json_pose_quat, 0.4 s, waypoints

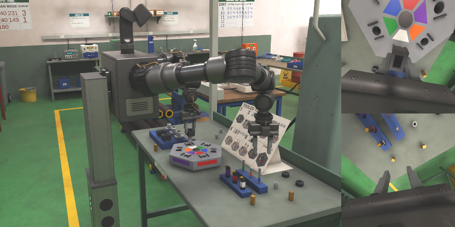R 470 -450 233, 0 0 -100, 92 -38 0, 44. L 419 142 143, 0 1 -100, -100 3 0, 35. Base. Camera -315 -1487 751, 34 90 -27, 93 -36 -2
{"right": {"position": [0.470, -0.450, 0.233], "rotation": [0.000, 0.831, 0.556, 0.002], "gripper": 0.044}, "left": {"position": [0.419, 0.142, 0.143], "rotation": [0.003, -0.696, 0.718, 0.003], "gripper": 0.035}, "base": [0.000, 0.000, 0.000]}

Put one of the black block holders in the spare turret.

{"right": {"gripper": 0.043}, "left": {"position": [0.416, 0.149, 0.123], "rotation": [0.003, -0.696, 0.718, 0.004], "gripper": 0.000}}
